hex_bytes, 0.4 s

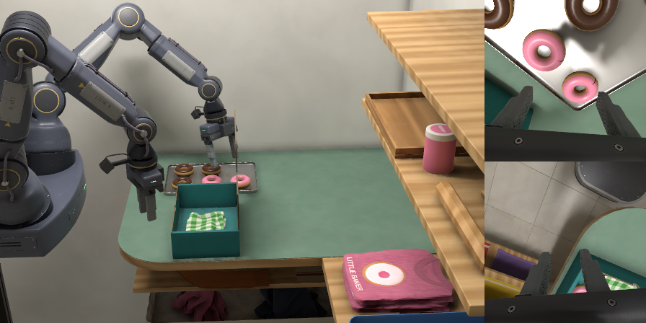R -248 817 1413, 0 100 0, -52 0 85, 35. L -76 907 1884, 16 97 -18, 73 1 69, 78. Base. Camera 1000, -1 44 90, 100 2 0

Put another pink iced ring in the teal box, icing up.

7FC7FD802800800800ADD6B693394A8008008004B6800800800
